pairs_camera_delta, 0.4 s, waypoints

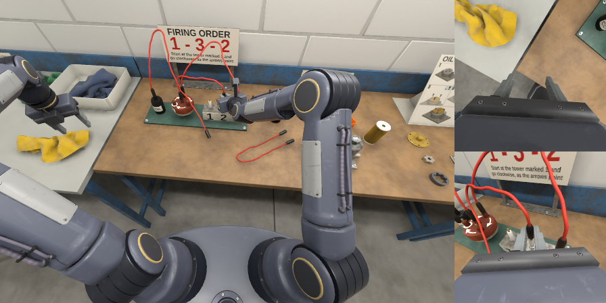R -12 -238 829, -32 -48 82, 94 -29 19, 14. L -513 -84 643, -6 43 90, 92 -32 21, 66. Base. Head 0 56. Camera 699, 0 -55 -83

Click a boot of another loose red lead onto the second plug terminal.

R: position x=+0 y=+12 z=+17 rotation rx=+0.0 ry=+0.0 rz=+0.0 grip=-14 | L: position x=+0 y=+0 z=-1 | base forward=+0 left=+0 turn_left=+0.0
